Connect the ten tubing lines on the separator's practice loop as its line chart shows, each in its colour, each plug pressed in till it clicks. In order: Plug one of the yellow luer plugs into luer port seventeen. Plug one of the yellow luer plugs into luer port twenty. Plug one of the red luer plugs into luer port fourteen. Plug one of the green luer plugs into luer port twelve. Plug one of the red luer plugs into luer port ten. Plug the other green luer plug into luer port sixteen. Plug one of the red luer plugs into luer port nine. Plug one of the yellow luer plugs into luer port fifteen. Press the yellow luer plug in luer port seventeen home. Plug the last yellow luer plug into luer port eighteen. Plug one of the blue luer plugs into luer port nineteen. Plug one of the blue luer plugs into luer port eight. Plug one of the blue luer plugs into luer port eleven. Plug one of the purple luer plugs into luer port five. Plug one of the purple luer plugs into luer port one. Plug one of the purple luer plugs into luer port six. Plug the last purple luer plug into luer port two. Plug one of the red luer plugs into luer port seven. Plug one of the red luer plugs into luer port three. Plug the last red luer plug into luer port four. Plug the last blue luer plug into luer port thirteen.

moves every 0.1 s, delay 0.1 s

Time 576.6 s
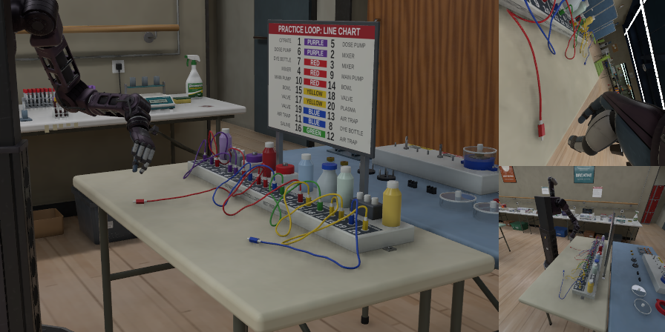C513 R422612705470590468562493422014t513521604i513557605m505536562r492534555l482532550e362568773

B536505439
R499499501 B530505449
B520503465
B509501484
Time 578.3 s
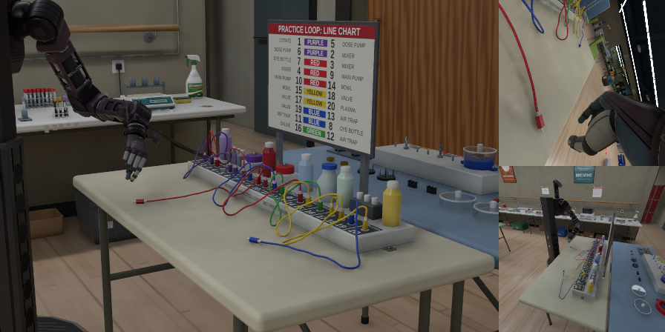C513 R417617702465590474547493412014t513521604i513557605m505536562r492534555l482532550e371574778

R499507500
hold
hold
hold
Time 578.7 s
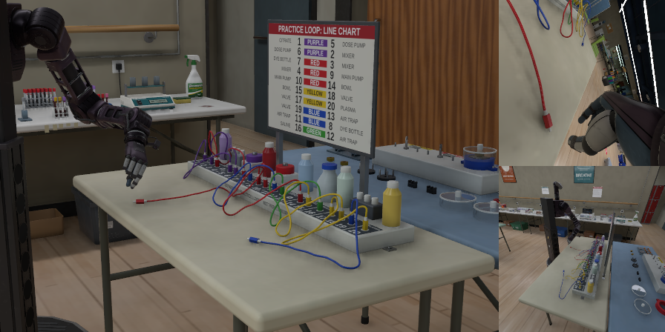C513 R417621702465590474547492412014t513521604i513557605m505536562r492534555l482532550e371578779

hold
R502500501500502501500
R506501503499504504500
R512503505498510508500
R516505506497515512500
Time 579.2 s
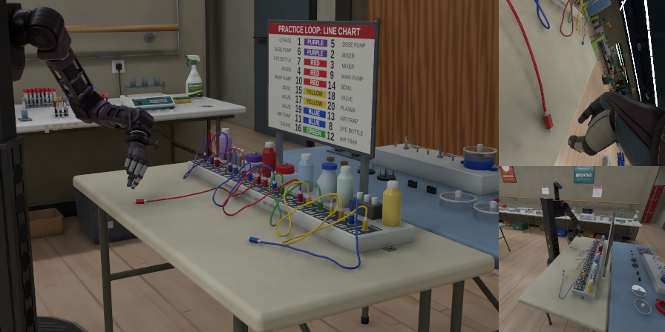C513 R418622702463589474545493411014t513521604i513557605m505536562r492534555l482532550e373578779

R518506505497519515500
R518506505497519516500e550485481
R516506504497516513500e547483481
R514506505498512509500e538484483
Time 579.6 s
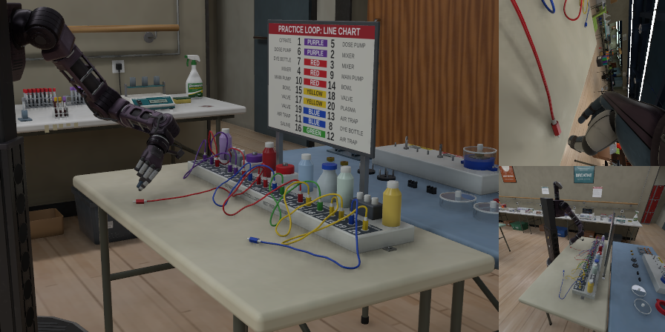C513 R424624704442579482525496403014t513521604i513557605m505536562r492534555l482532550e389574773

R509504504499507505500e524489488
R505502503e513493494
Re506496499
hold
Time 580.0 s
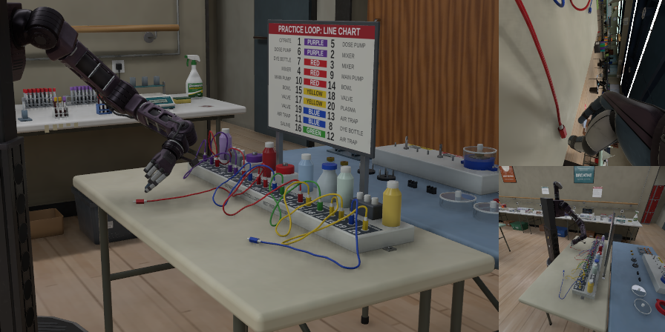C513 R428625706433573487514495401014t513521604i513557605m505536562r492534555l482532550e400569769

hold
hold
R496503499499500500500
R492506498e499501499
